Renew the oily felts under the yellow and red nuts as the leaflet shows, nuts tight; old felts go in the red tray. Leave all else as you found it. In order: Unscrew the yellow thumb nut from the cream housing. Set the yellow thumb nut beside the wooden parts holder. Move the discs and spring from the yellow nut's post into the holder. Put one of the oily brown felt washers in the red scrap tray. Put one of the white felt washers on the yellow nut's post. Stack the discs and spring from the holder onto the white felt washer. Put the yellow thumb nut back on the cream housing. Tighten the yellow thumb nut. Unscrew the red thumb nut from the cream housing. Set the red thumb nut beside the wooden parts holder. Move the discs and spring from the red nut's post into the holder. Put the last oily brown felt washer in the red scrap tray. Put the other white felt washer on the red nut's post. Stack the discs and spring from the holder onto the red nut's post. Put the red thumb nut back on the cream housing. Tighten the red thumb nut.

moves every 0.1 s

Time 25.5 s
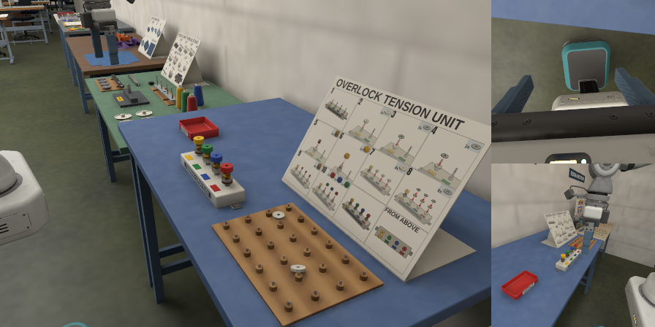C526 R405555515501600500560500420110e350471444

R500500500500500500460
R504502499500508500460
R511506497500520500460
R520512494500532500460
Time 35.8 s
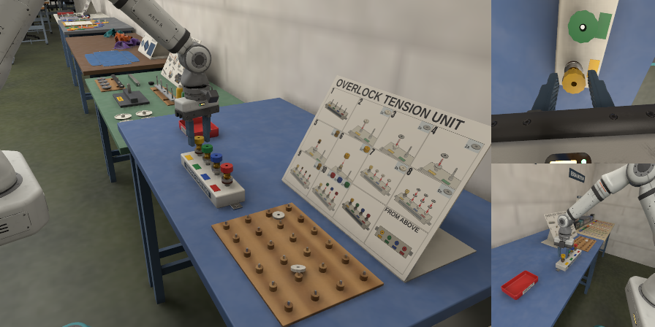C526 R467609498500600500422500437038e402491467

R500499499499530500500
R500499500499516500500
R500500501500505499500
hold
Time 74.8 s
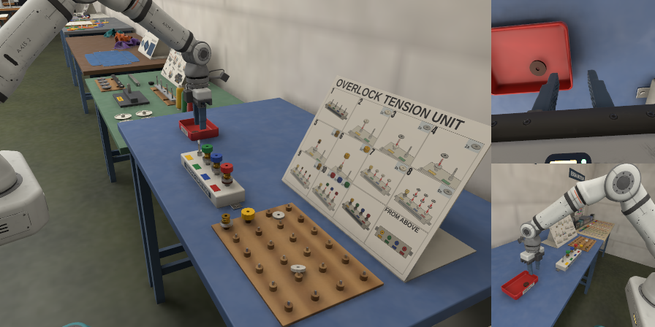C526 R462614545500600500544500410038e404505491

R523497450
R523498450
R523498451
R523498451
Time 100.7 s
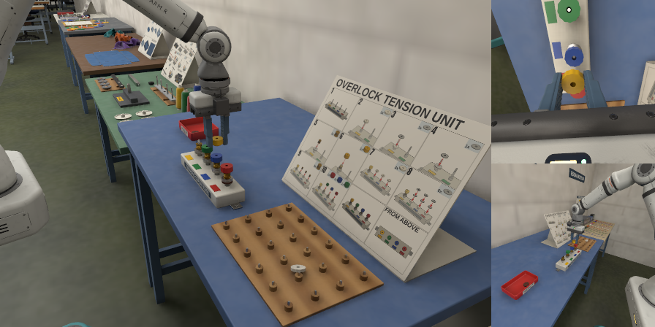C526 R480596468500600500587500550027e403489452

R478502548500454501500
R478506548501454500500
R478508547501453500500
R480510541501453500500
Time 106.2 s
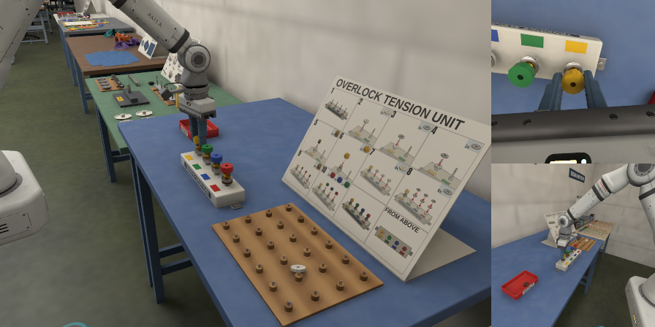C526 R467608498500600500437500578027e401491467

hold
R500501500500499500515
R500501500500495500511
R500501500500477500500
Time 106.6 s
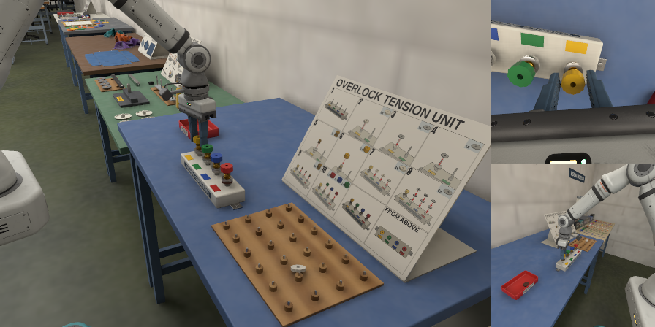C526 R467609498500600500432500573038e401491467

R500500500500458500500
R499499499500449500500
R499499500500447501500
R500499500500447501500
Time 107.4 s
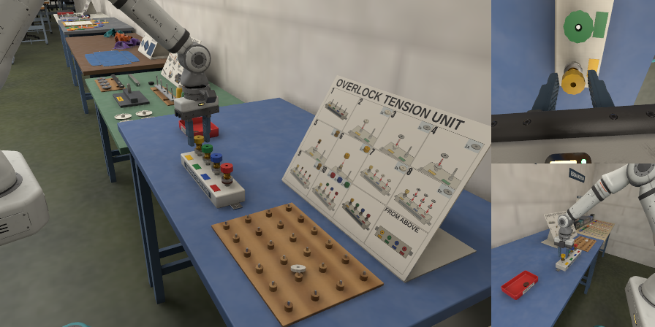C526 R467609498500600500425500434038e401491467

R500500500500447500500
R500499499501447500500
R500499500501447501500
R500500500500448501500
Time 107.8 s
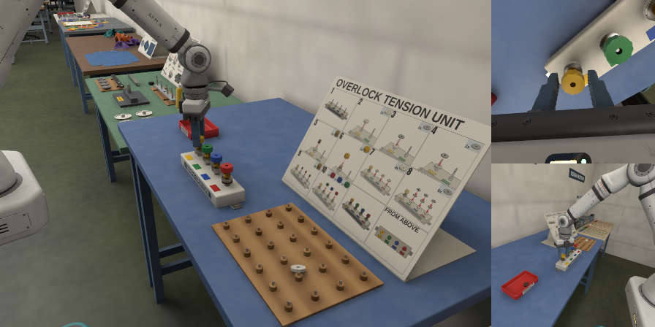C526 R467608498500600500486500401038e401491467

R500500500500448500500
R500500500500447500500
R500499500500447500500
R500500500501447500500
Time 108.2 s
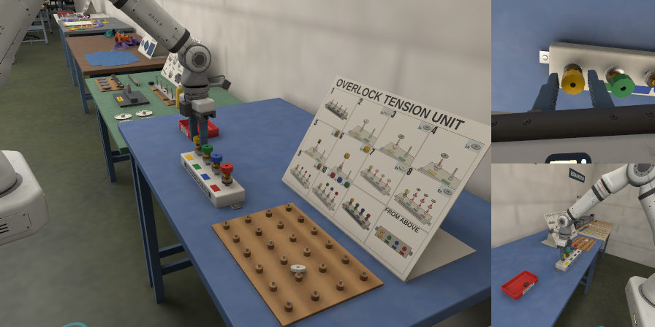C526 R467608498500600500568500427038e401491467

R500500500501447500500
R499499499500448500500
R499499500500448500500
R500500500500447500500
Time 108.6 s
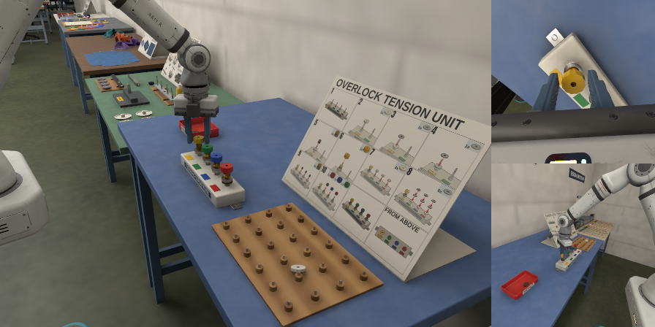C526 R466608498500600500600500497038e401491467

R500500500500449500500
R500500500501458500500
R500499500501470500500
R500499499500484500500
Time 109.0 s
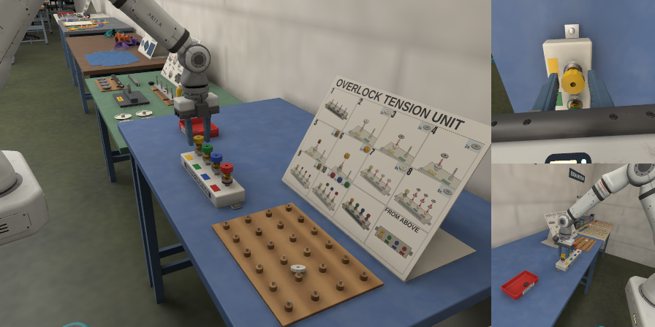C526 R467608498500600500586500550038e401491467

hold
hold
R500500500500500500478
hold
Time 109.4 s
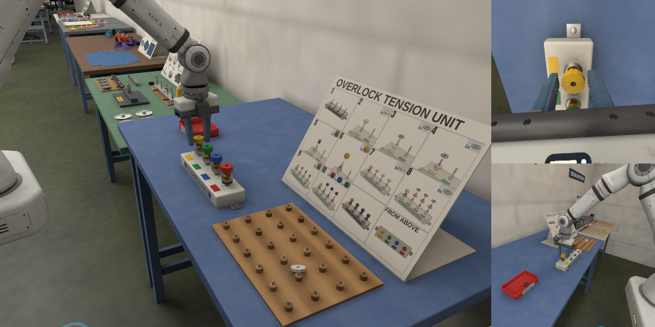C526 R467608498500600500585500552037e401490467

hold
hold
hold
hold
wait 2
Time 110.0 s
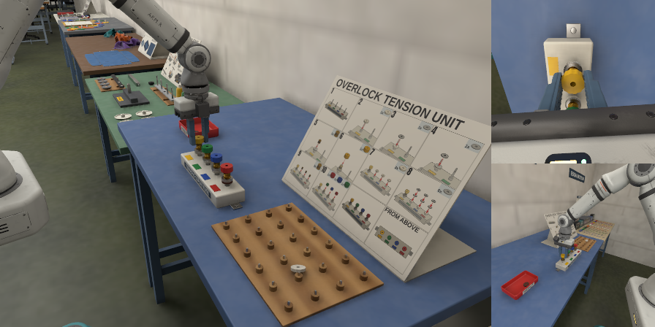C526 R467608498500600500585500552027e401491467

R500500500500504500500
R500500500500523500500
R500500500500544500500
R500500500499554500500
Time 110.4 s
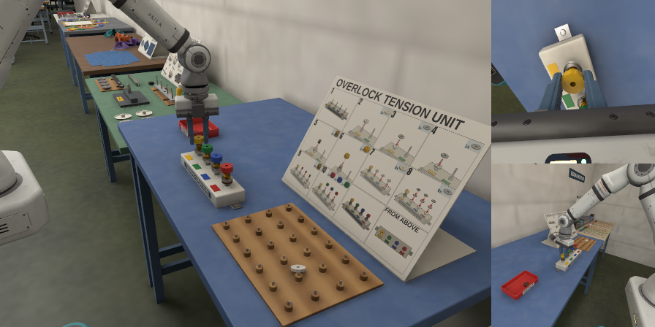C526 R467608498500600500599500510027e401491467

R500500500499555500500
R500500500499555500500
R500500500499555500500
R500500500499555500500
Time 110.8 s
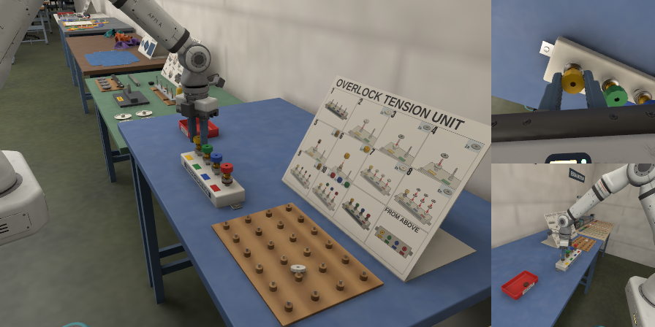C526 R466608498500600500575500434027e401491467

R500500500499555500500
R500500500499555500500
R500500500499555500500
R500500500499555500500
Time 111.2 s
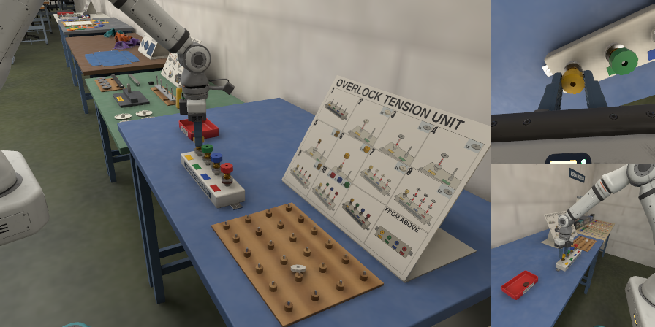C526 R466608498500600501512501401027e401491467

R500500500499555500500
R500500500499555500500
R500500500499556500500
R500500499498556500500
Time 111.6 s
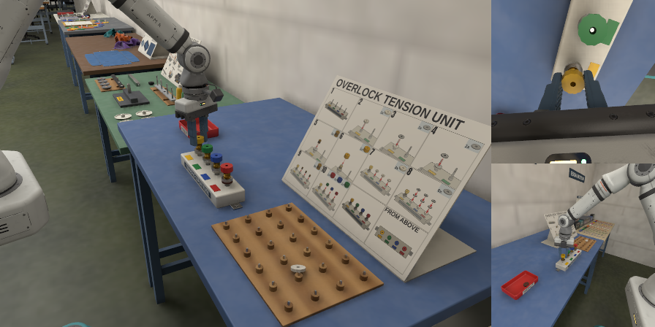C526 R466608498500600501427501432027e401490467

R500500499498555501500
R500500499499555501500
R500500499499555501500
R500500499499555501500
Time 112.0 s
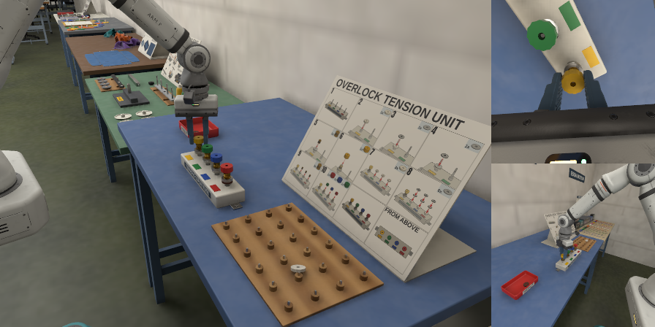C526 R467608498500600500400500497027e401490467

R500500499499555501500
R500500499499555500500
R500500499499552500500
R500500500500533500500
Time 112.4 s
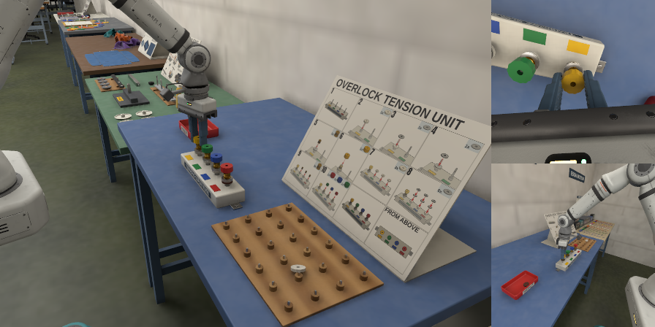C526 R467608498500600500429500571027e401491467

hold
hold
hold
R500500500500500500514
R500500500500496500511
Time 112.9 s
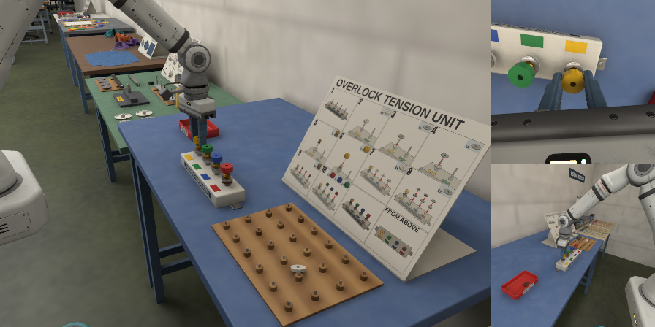C526 R467608498500600500436500577028e401491467

R500500500500478500500
R500500500500459500500
R499500500500449500500
R499499500500447501500
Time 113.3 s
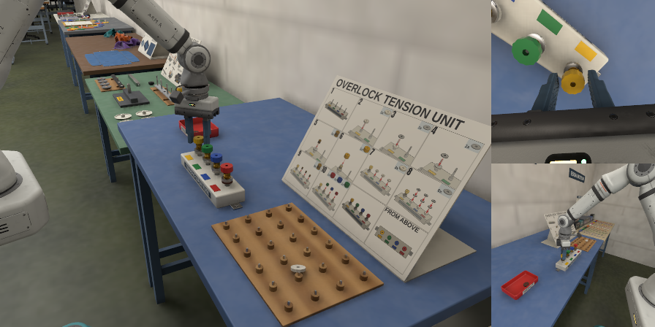C526 R466609498500600500403500526038e401491467

R500499499500447501500
R500500499501447500500
R500500500501448500500
R500500500500448500500
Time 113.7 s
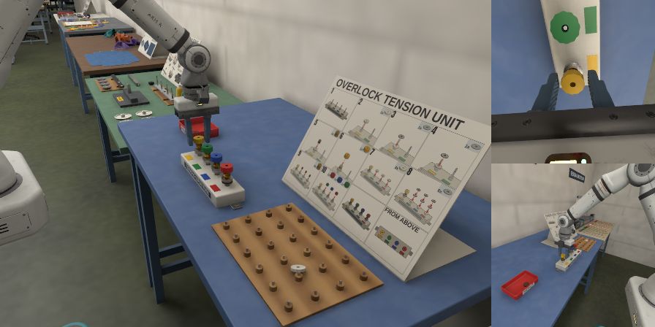C526 R466608498500600500413500450038e401491467

R500500500500447500500
R500500500500447500500
R500499500501447500500
R500500500501447501500
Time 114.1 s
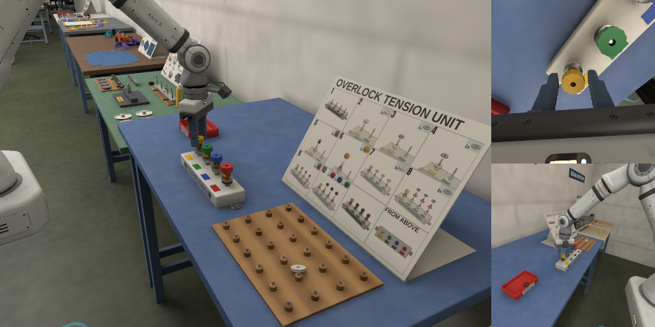C526 R467608498500600500476500403038e401491467

R500500500500448501500
R500500500500448500500
R500500500500447500500
R500499499500447500500
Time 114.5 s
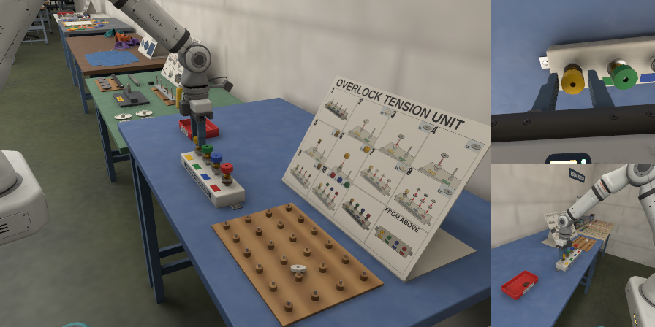C526 R467609498500600500543500410038e402491467

R500500500501447500500
R499500500501447500500
R499500500500447500500
R500499500500448500500
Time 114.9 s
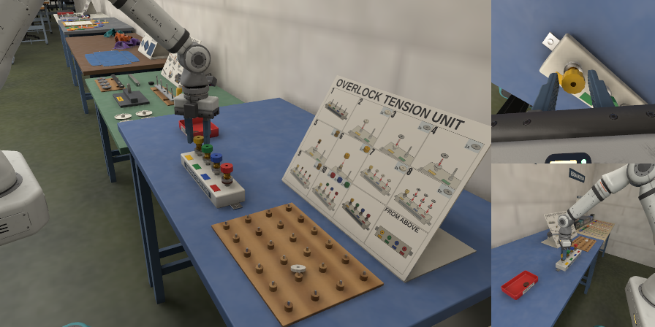C526 R466609498500600500595500468038e401491467

R500500500500448500500
R500500500500449500500
R500500500500458500500
R500499500500470500500
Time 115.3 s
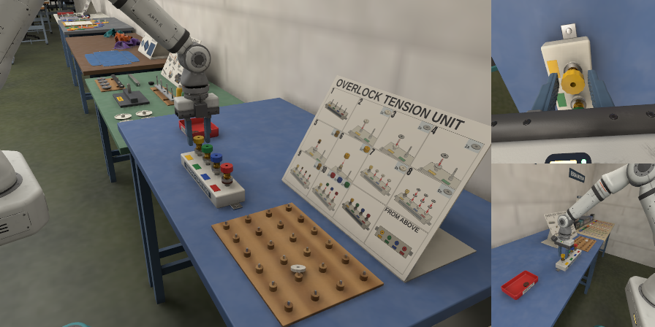C526 R467609498500600500590500544038e401491467

R500500500500484500500
R500500500
hold
R500499499500500500478
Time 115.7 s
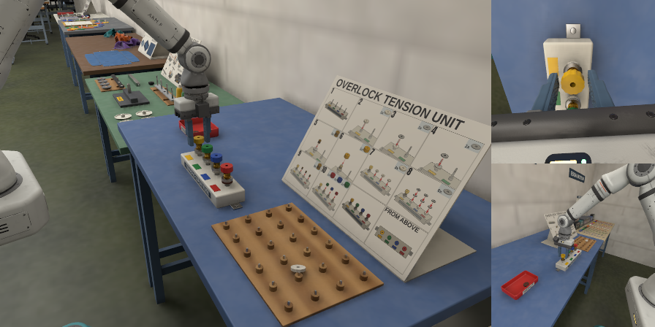C526 R467609498500600500586500552038e401491467

hold
hold
hold
hold
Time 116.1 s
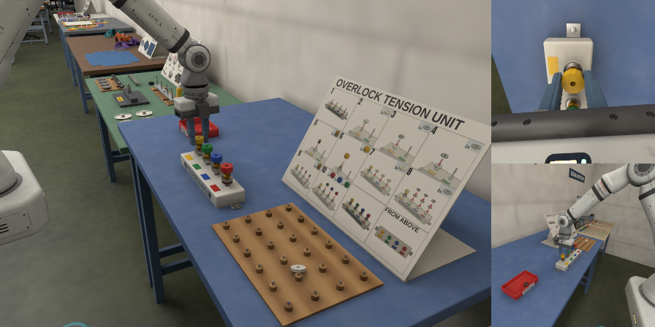C526 R467608498500600500585500552027e401491467

hold
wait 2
R500500500500504500500
R500500500500523500500
R500500500500544500500
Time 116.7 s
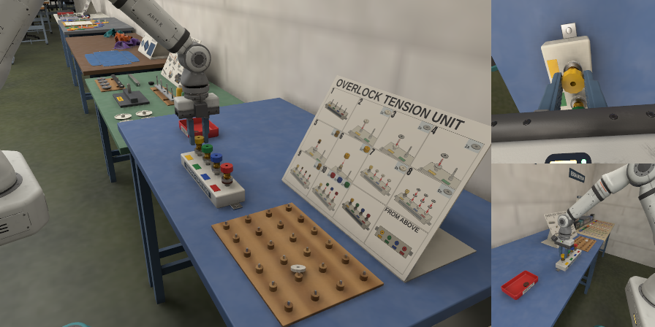C526 R467608498500600500595500530027e401491467

R500500500500553500500
R500500500500555500500
R500500500500555500500
R500500500499555500500
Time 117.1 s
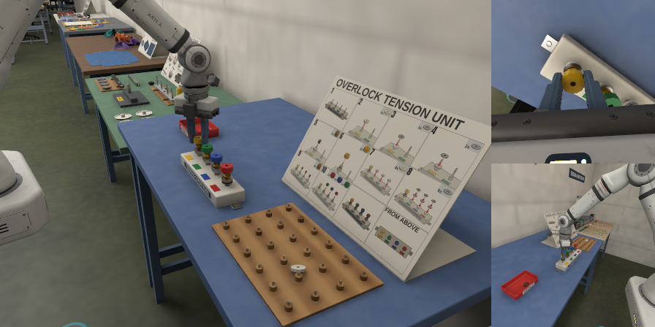C526 R466608498500600500592500460027e401491467

R500500500499555500500
R500500500499556500500
R500500500499556500500
R500500500499555500500
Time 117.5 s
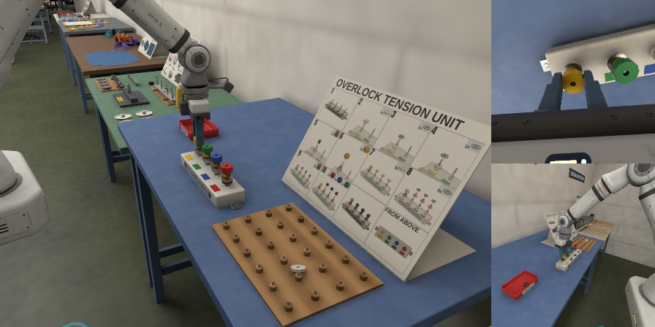C526 R466608498500600500522500402027e401491467

R500500500499555500500
R500500500499555500500
R500500500499555500500
R500500500498555500500
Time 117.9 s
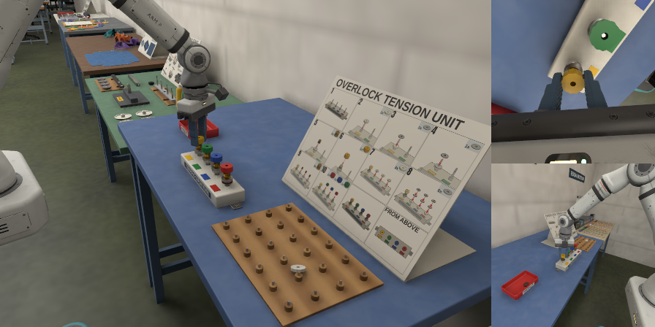C526 R466608498500600501443501418027e401491467

R500500499498555500500
R500500499499555500500
R500500499499555500500
R500500499499555501500
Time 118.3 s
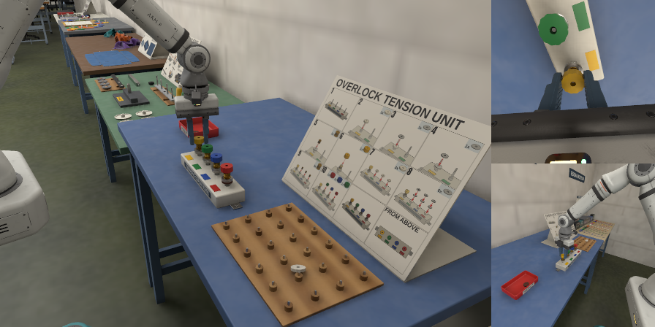C526 R467608498500600500401500487027e401490467

R500500499499556501500
R500500499499556501500
R500500499499555501500
R500500499499551500500
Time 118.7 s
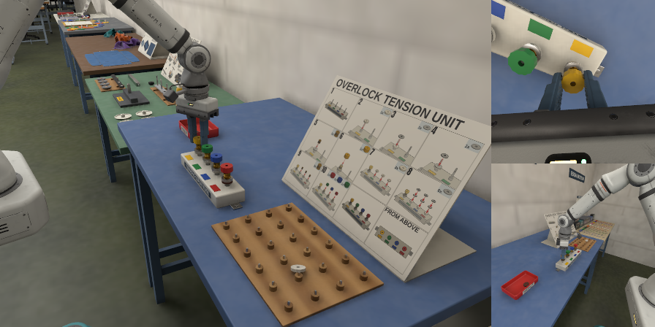C526 R467609498500600500423500564027e401491467

R500500499499532500500
R499500499500512500500
hold
hold
R499500499500499500514
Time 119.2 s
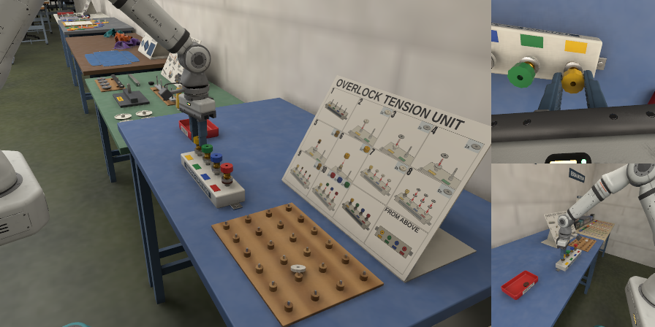C526 R467609498500600500437500578027e401491467

R499500499500495500511
R499500499500477500500
R500500500500458500500
R500500501500449500500
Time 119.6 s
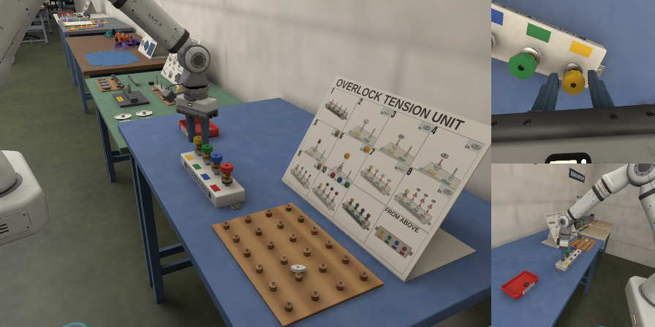C526 R466609498500600500415500553038e401491467

R500500501500447500500
R500499500500447500500
R500499500500448501500
R500500500501448501500
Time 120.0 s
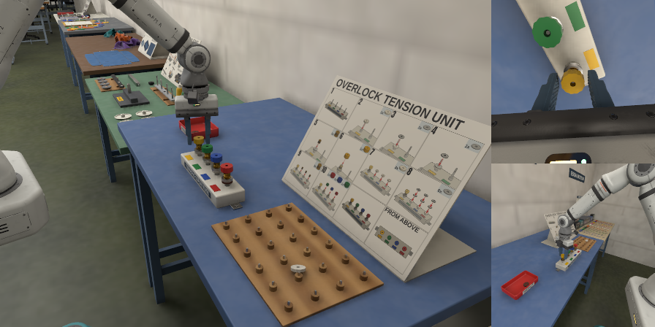C526 R466608498500600500403500477038e401491467

R500500500501447500500
R500500499501447500500
R500500500500447500500
R500500500500447500500
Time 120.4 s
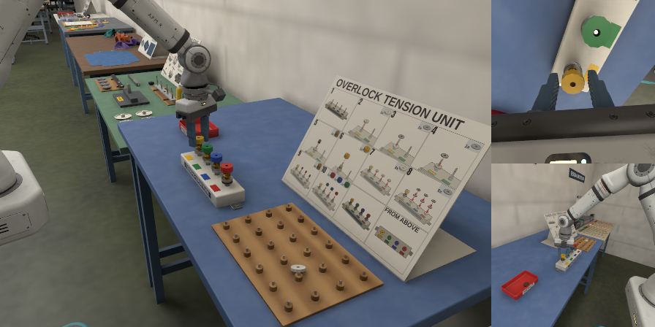C526 R467609498500600500448500414038e401491467

R500500500500447500500
R500499499500448500500
R500500500500448501500
R500500500500447501500
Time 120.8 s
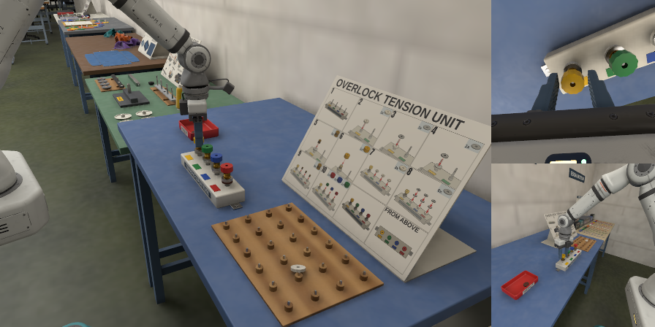C526 R467609498500600500525500403038e402491467

R500500500501447500500
R499499500501447500500
R499500500500448500500
R500500500500448500500
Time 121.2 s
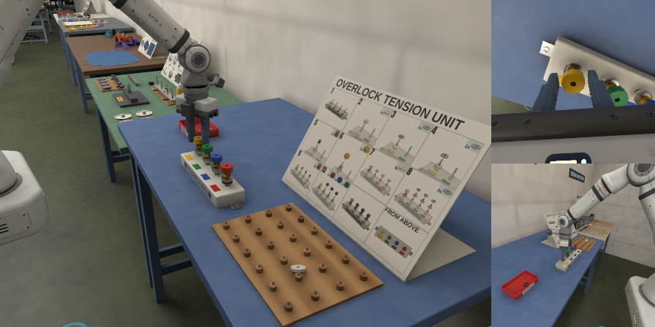C526 R466609498500600500586500450038e401491467

R500500500500447500500
R500499499501447500500
R500500500501449500500
R500500500500458500500
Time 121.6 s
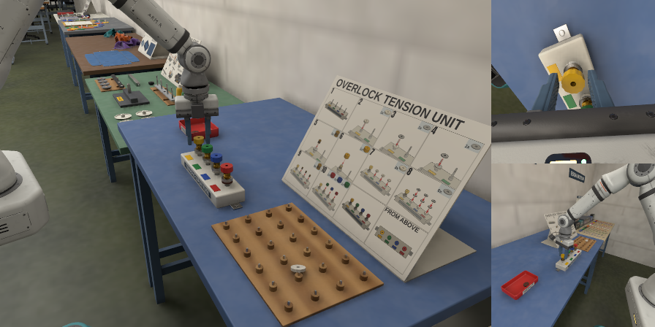C526 R467609498500600500597500526038e401491467

R500500500500470500500
R500500500500484500500
hold
hold
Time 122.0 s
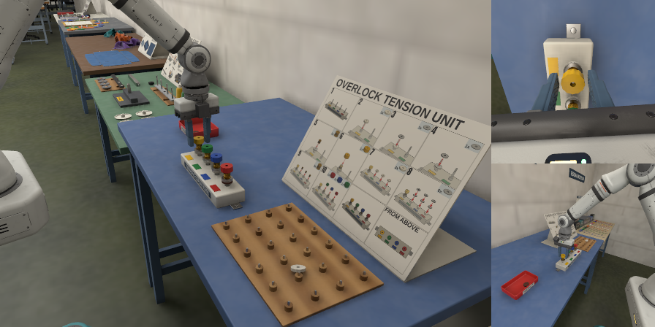C526 R467609498500600500585500552038e402491467

R500499500500500500478
hold
hold
hold
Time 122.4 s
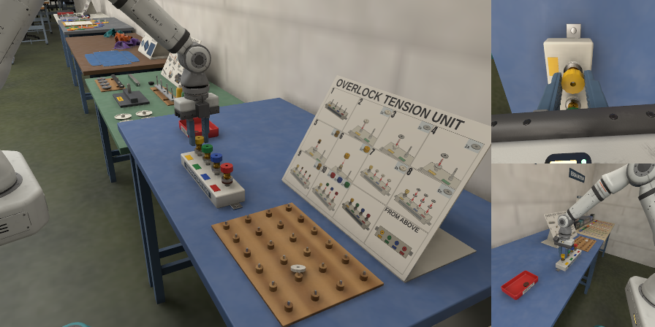C526 R467609498500600500585500552029e401491467

R500500500
hold
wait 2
R500500500500504500500
R500500500500522500500
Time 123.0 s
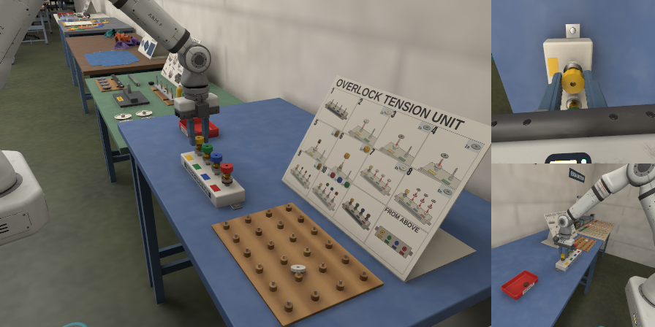C526 R467609498500600500587500550028e401491467

R500500500500542500500
R500500500500551500500
R500500500499553500500
R500500500499553500500
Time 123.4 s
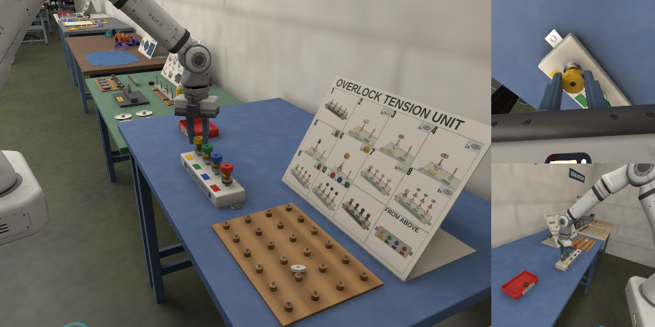C526 R466609498500600500596500473028e402491467

R500500500499553500500
R500500500499553500500
R500500500499552500500
R500500500499552500500
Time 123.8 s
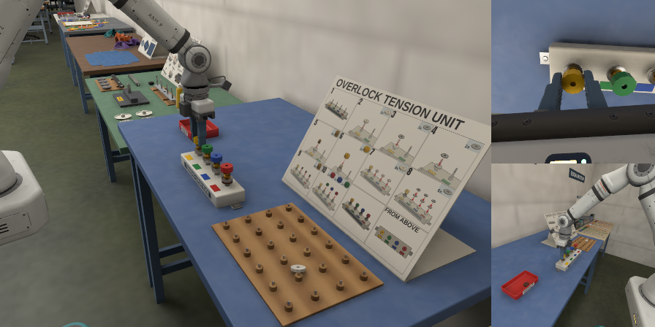C526 R466609498499600500548501412028e402491467

R500500500499553499500
R500500500499553500500
R500500500499553500500
R500500500499553500500
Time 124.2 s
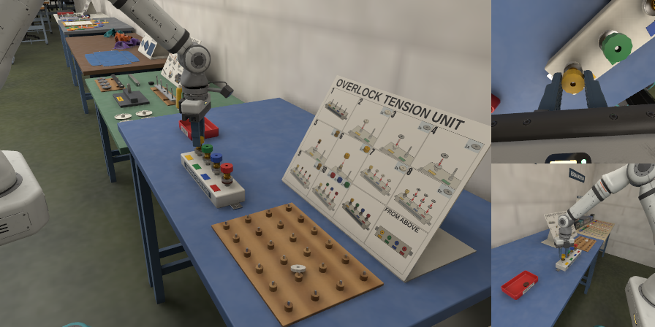C526 R466609498500600501481501402028e401491467

R500500500499553500500
R500500500499553500500
R500500500499552500500
R500500499499552501500
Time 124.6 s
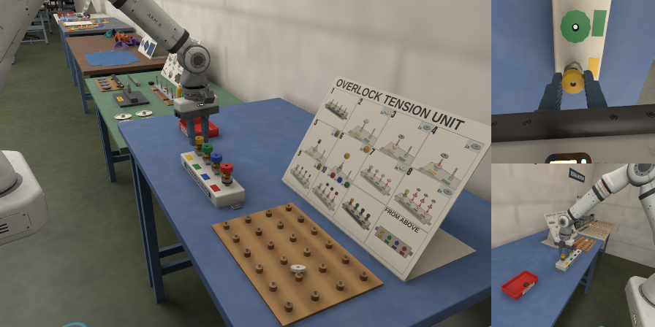C526 R467609498500600501412501453028e401491467

R500500499499553501500
R500500499499553501500
R500500499499553501500
R500500499499553501500
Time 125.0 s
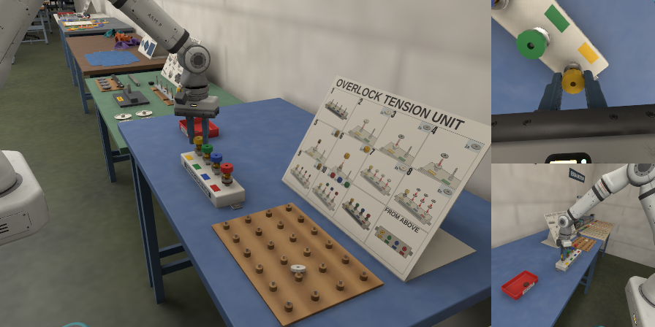C526 R467609498500600500405500531028e401491467

R500500499499551501500
R500500499499542501500
R500500500499531500500
R500500500500518500500
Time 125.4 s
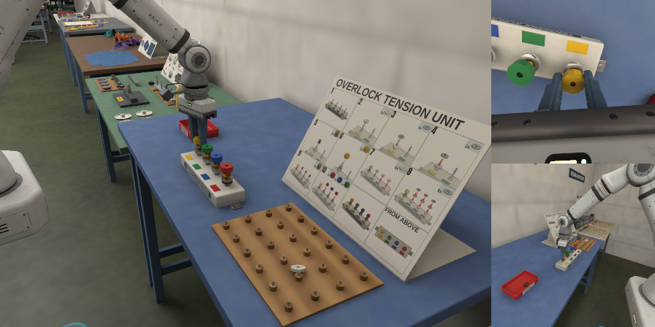C526 R467609498500600500434500575028e402491467

hold
hold
R500500500500501500514
R500500500500501500510
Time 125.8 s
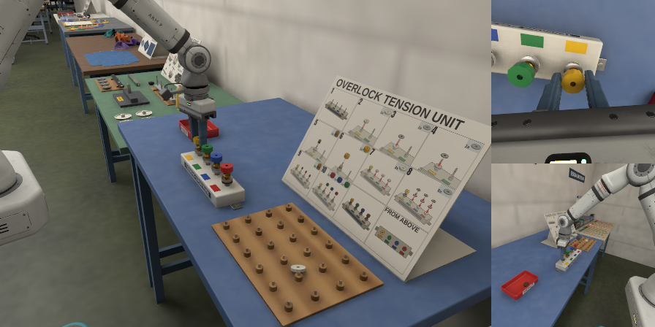C526 R467609498500600500436500577035e402491467

hold
hold
hold
R499496500
R499492500
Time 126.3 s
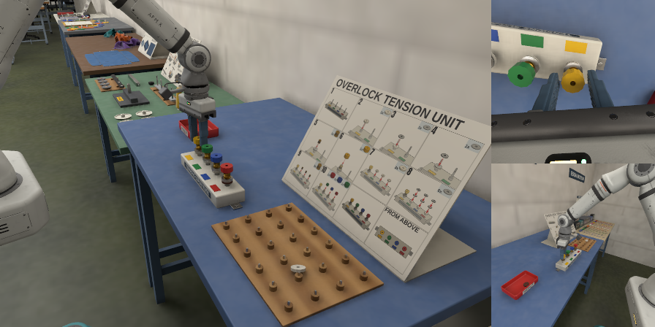C526 R466608498500600500437500577038e401491467

R500487499
R502485498500501500500
R506485489500502500500
R510486478500504500500
